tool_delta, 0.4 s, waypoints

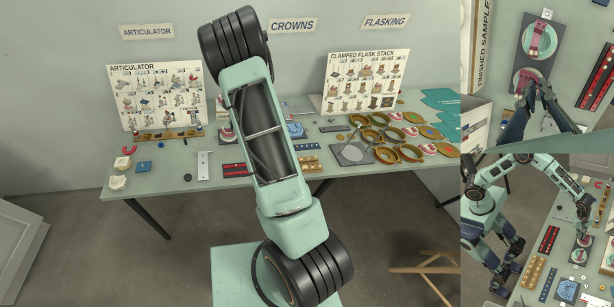R 17 593 611, -1 100 1, 61 1 -79, 10. Base. Camera 674, 0 79 61, 100 0 0

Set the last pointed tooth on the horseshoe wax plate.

R476599492500500525504 B500500500
